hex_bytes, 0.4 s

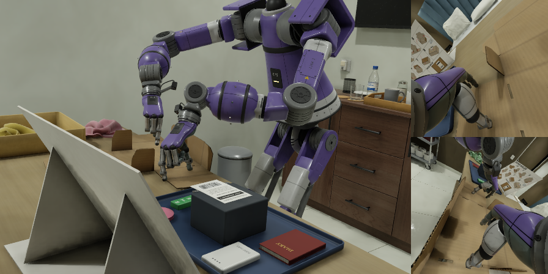R -147 364 1381, -1 100 0, 17 0 -99, 59, tips 15 -5 124, 15 95 127, 6 43 74, -10 40 66. L -62 399 1153, 18 98 -5, 66 -8 75, 56, tips 15 1 124, 15 -97 125, 6 -43 74, -10 -40 66. Base. Camera 417, 1 25 97, 100 -4 0

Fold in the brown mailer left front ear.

81280D7F67FF7F985D61080080080080080080080080080080080080076B93683A7D78266D6712800800800807822809800800800800800800800800800
